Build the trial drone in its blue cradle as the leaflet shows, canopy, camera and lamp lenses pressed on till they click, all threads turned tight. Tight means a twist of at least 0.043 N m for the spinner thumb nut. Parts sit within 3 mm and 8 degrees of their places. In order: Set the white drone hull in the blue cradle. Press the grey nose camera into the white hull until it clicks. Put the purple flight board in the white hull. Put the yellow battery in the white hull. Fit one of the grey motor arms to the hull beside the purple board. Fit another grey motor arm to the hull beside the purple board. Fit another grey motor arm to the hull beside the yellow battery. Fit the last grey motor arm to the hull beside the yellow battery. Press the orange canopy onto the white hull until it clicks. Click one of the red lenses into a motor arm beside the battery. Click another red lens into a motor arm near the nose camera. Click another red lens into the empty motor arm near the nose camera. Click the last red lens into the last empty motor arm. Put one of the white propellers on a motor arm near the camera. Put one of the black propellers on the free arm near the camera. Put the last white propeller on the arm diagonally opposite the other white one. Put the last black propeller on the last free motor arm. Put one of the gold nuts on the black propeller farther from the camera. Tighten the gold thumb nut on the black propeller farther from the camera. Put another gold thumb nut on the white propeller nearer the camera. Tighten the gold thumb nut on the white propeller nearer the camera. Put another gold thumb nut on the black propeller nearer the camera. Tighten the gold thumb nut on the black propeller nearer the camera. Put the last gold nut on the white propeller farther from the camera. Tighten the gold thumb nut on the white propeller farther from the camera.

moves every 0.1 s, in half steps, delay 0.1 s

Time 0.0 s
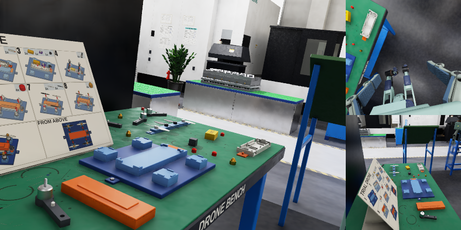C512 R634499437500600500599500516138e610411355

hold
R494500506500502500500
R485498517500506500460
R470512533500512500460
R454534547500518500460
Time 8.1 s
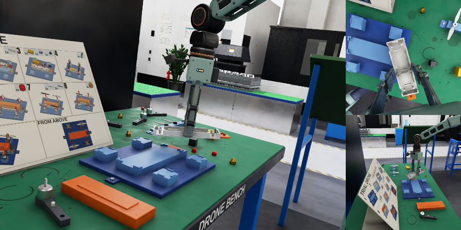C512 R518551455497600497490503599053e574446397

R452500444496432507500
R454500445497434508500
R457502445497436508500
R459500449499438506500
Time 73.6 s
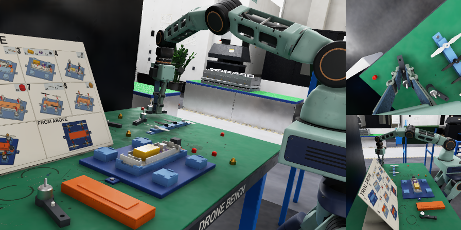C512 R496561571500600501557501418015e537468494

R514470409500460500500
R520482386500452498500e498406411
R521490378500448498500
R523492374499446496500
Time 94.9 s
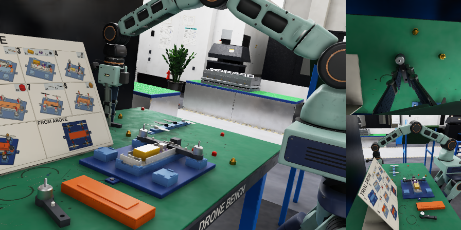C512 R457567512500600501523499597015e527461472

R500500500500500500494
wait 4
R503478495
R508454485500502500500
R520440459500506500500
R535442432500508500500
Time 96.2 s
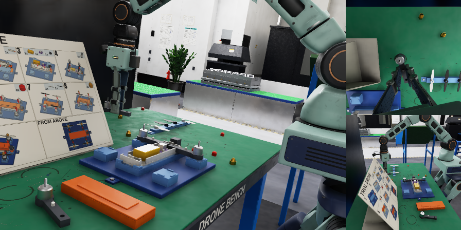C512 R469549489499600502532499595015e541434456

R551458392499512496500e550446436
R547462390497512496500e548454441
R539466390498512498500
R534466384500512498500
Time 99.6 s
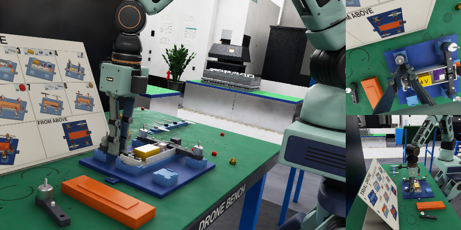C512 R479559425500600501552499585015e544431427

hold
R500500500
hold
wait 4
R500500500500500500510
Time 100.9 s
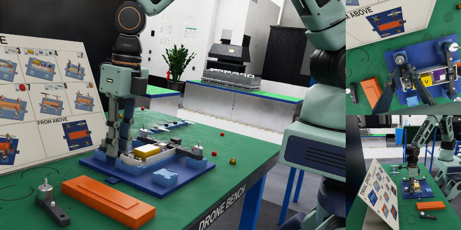C512 R479560425500600501552499585024e543431427

R500458500
R499448496500496500500
R499450492500488500507
R496462482500474500500
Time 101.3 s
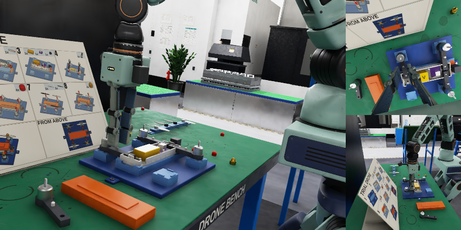C512 R478551424499600501550500587024e548427428

R492478475500462500500
R489494465500450498500
R488504457500440498500
R487506453500434500500
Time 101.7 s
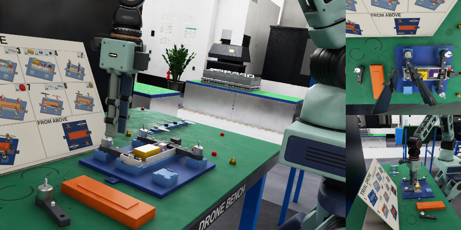C512 R477547418500600501520499598031e547427428

R487506453500432500500
R488506455500432500500
R487506453498432500500
R487506453498432500500
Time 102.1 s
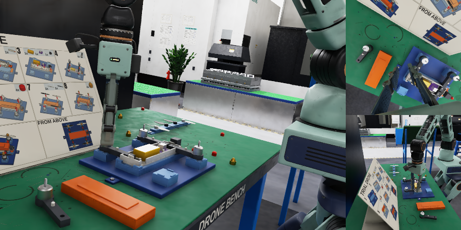C512 R474548407500600501467499595031e544431427

R485506454500432500500
R487506453500432500500
R487506451498432500500
R488506455498434500500
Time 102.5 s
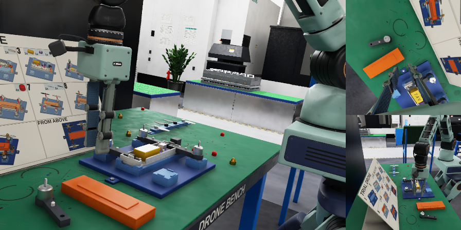C512 R471549397500600501424500565031e539435426

R485506454498432500500
R487506453498432500500
R487506453498432502500
R487506453498432502500
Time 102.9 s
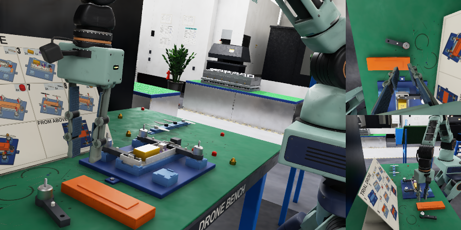C512 R468551387500600500402500518031e534441425

R487506451500432500500
R487506453500434500500
R488506455498434500500
R488506461498440500500
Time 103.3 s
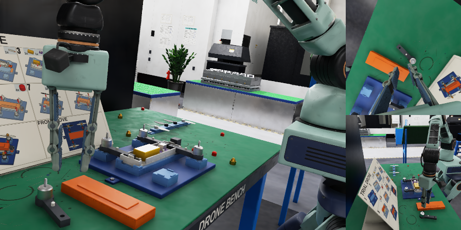C512 R465552376500600500406500466031e529448423

R489508467498450502500
R492514473498462502500
R495520480500474500500
R496522488500484500500
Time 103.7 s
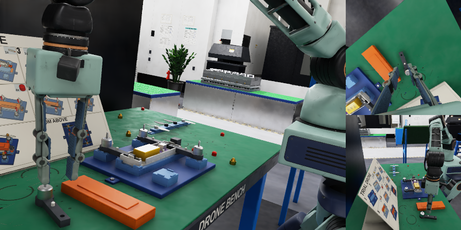C512 R463554369500600500423500436031e526454420

R499520496
R500512500
hold
hold
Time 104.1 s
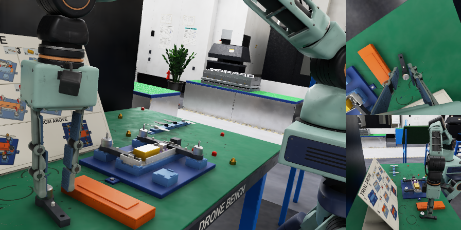C512 R462558368500600500426500432031e525455420

hold
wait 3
R500518502
R500534502500500502500
R500538502
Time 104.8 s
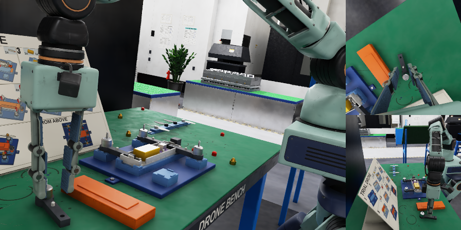C512 R463561369500600500426500433031e525456419

R500530500
R500524500
R500516500
hold
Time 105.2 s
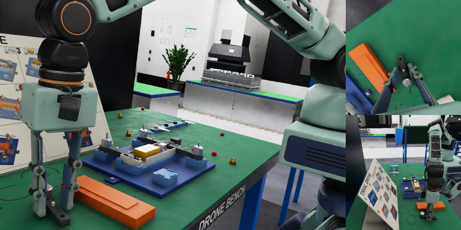C512 R463567369499600500426500432031e524459419

hold
R500500500500500500478
hold
hold
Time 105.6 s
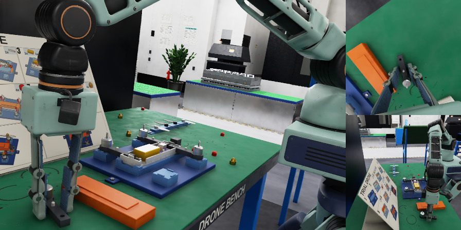C512 R463567369499600500426500432025e524459419

hold
hold
hold
R500500500500500500494
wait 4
R502478502500502500500
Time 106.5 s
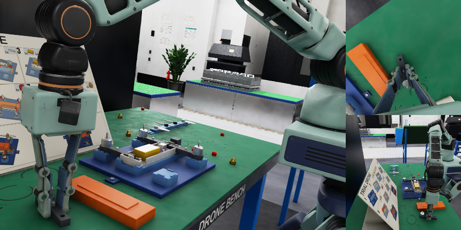C512 R463567369499600500426500432015e524459419

R503456504500506500500
R507450509500518500500
R512460514500530500500
R521476523502546500500
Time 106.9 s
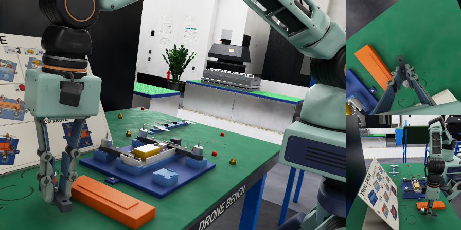C512 R464559370499600500420499440015e527452421

R527488533502560498500
R531492534500568498500
R532492538500572500500
R532492538500572500500
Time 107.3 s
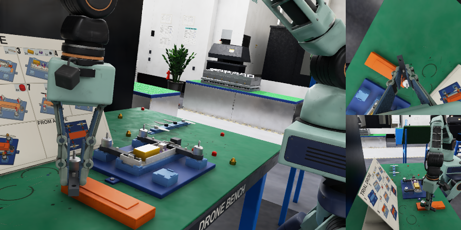C512 R470556377499600500402499482015e533443423

R532492538500572498500
R532492538502572498500
R533494536502572500500
R533494536500572500500
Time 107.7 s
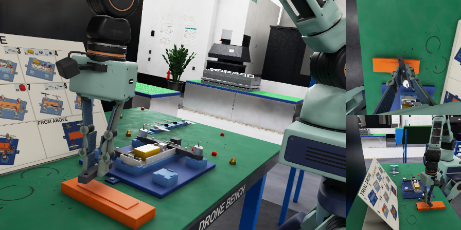C512 R477554385499600500407499538015e540434423

R532492538500572498500
R532492538502570498500
R531492536502572500500e535474491
R531492536500572500500e535474493
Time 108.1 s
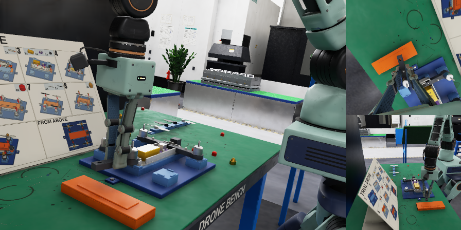C512 R484553394499600501442499581015e548428423

R531492536500570500500
R532494538500572498500
R532494538500572498500
R531492536502570500500
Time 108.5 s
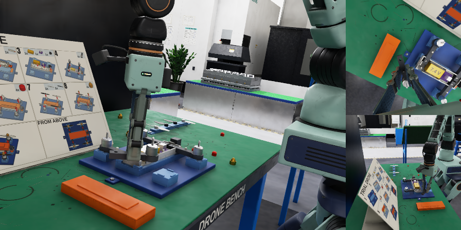C512 R491551402499600500493500600015e555423423

R531492536502568500500
R527496531500560500500
R522502525500550498500
R517510518502536498500
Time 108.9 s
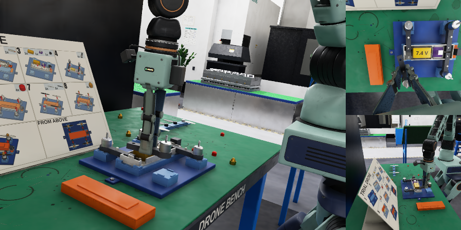C512 R497550409499600500541500591015e560420424

R510518513502522500500
R505522507500512500500
R502520502
R500512500
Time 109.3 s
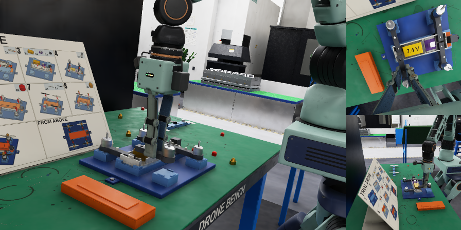C512 R500554412500600501555499584015e559421423

hold
hold
hold
R500500500
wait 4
R500502500
R500508500
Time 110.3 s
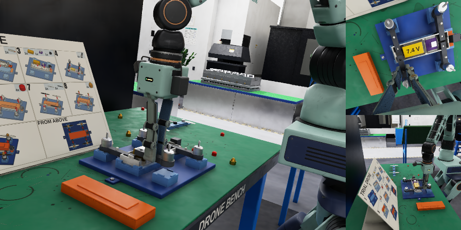C512 R499555412500600501554500584015e558421423

R500510500
R500508500
R498506500
R498506500
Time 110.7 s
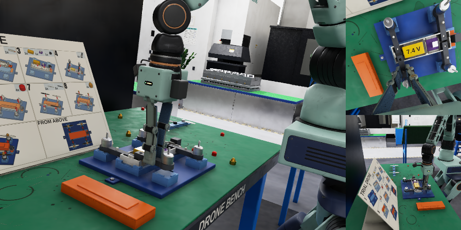C512 R499557412500600501554499584015e557422422

R500506500
R502508500
R500510500
R500510500
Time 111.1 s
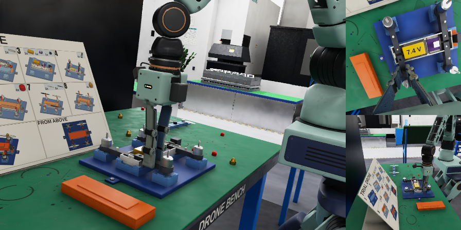C512 R499559412500600501554499584015e556423422

R500506500
hold
hold
R500502500500500500510
R500502500500500500509
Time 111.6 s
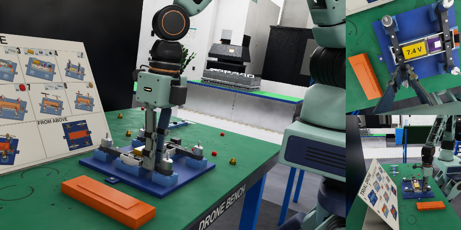C512 R499560412500600501554500584015e555423422

hold
hold
R500488500
R500464498
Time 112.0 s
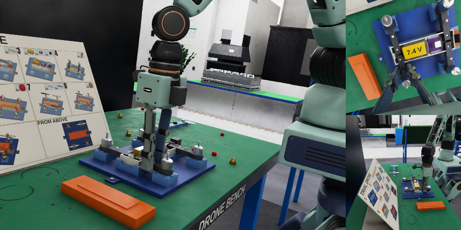C512 R499560412500600501554499584024e556423422

R495450493
R487452480
R474466457500500500540
R459486427500498500540
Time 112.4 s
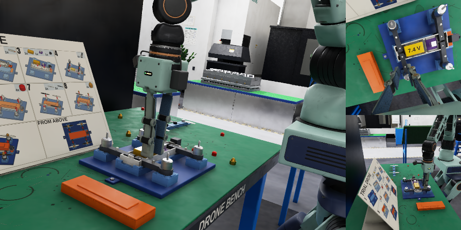C512 R497550408499600501554500584024e560420422

R449506408500498498540
R446520405500500498535
R452526416
R462530433
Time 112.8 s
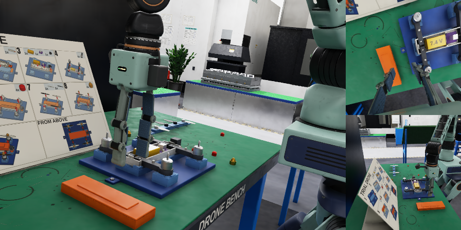C512 R486552389501600501554499584070e550430412

R474530455
R487526480
R497518494
hold
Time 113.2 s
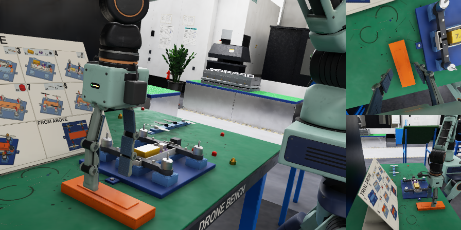C512 R481557381501600501554499584071e546435407

hold
hold
hold
hold
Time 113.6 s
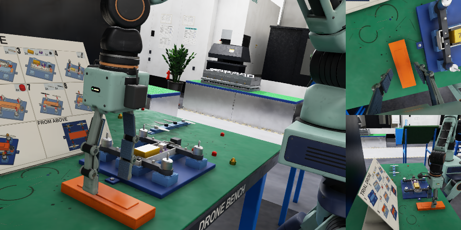C512 R482558381500600500554500584071e546435408

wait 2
R498516502
R498530502500500502500
R498534502
R500530500
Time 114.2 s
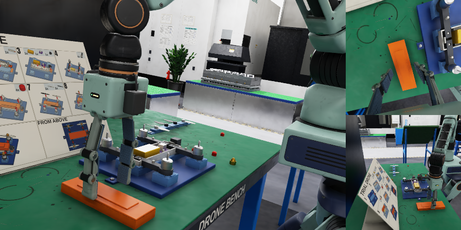C512 R481562381499600501554500584071e544437407

R500522500
R500512500
R500504500
hold
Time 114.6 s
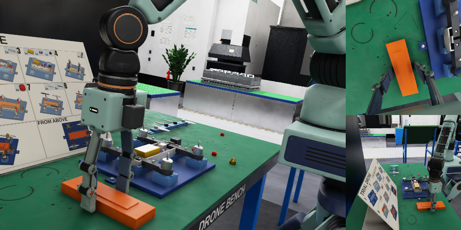C512 R481566381499600501554500584071e543439406

hold
R500500500500498500474
hold
hold
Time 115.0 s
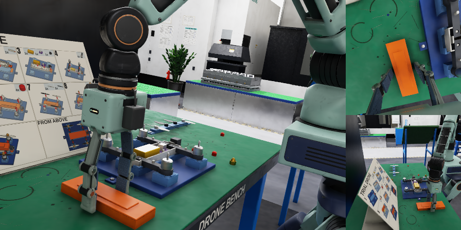C512 R481567381499600501553500585062e543439406

hold
hold
hold
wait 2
R500474500
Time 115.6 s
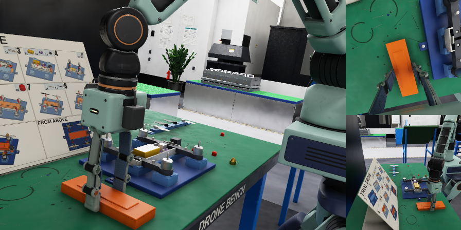C512 R481567381499600501553500585053e543439406

R500446502
R503422506500496500500
R504412512500490500500
R507422519500482498500
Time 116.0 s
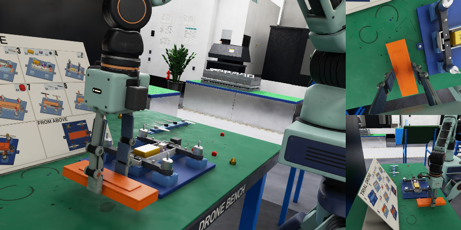C512 R482554382499600500551500586053e549431410

R510444529500476498500
R512470541500466500500
R515488552500454500500
R521496564500442498500
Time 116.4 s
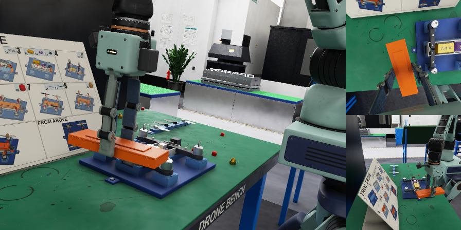C512 R484543390499600500530501595053e554425418

R525498575502434500500
R526500581502430500500
R526500581500430500500
R525498579500430498500e522482539
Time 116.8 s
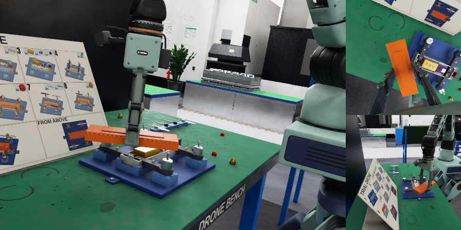C512 R490543406499600500480500598053e558420429

R528498581502428498500
R525500575502434500500
R522502572502440500500
R518508558500450500500
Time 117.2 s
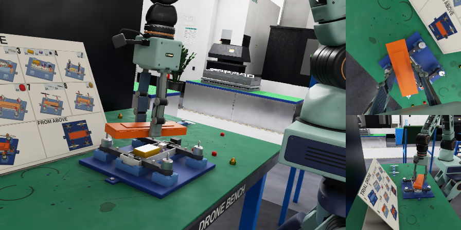C512 R495543423499600500434500575053e563417437

R514518544500460500500
R510534529502474500500
R506544515502486500500
R503540506500492500500
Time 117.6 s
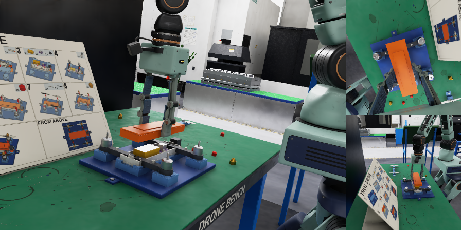C512 R498549432500600500417500555053e560418441

R500524502500498500500
R500512500
hold
hold
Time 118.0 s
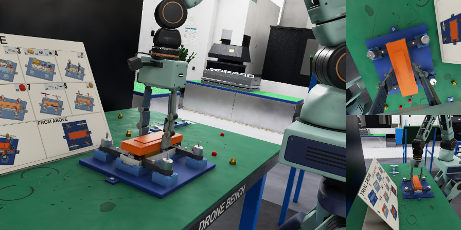C512 R498554433500600500416500554053e558420441

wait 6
R500502500
R500508502
R500510502
R500510500
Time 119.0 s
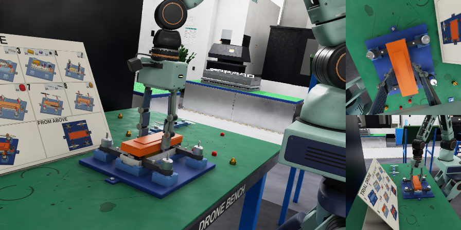C512 R499555433500600500416500554053e557420441

R500510500
R500510500
R500510500
R500514500
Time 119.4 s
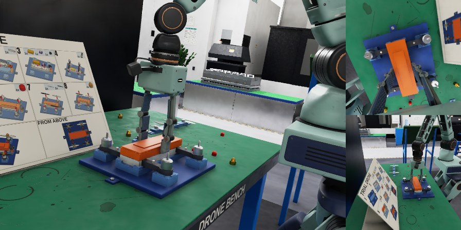C512 R498556433499600500416499554053e556421441

R500518500
R500522500
R500526500
R500530500
